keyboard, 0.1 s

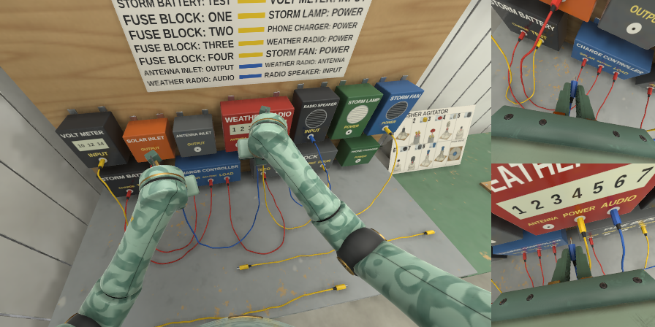R 27 422 427, -9 82 57, 99 0 16, 12. L -189 459 314, -20 82 54, 94 0 35, 11. Base. Head 0 47. Camera 1476, 0 74 68, 100 0 0

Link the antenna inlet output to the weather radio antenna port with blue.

R> a5 f1 w1 x12 L> x11
